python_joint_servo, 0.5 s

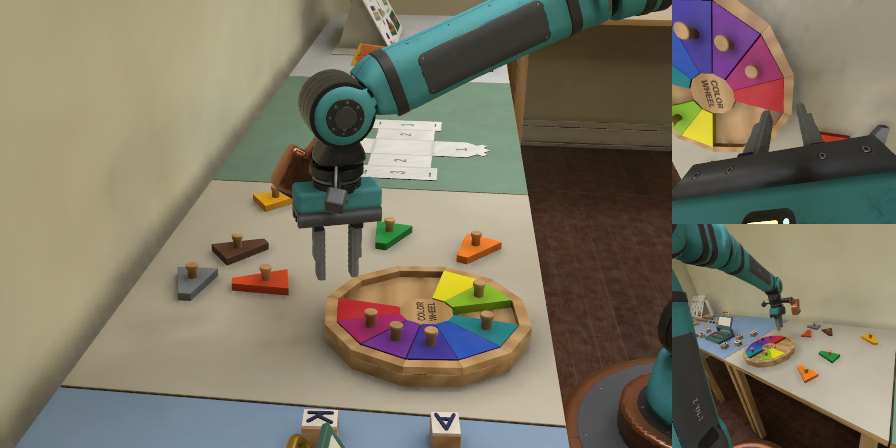R joints -39 6 106 0 68 92, 553 399 93, 0 0 -100, 80 60 0, 34. Camera 117 1372 632, 37 -83 -41, -91 -41 0
arm.servo_j([-0.680, 0.099, 1.844, 0.005, 1.195, 1.611])
arm.gripper.move(0.034)

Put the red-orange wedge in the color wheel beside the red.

arm.servo_j([-0.499, 0.231, 1.701, -0.003, 1.207, 1.470])
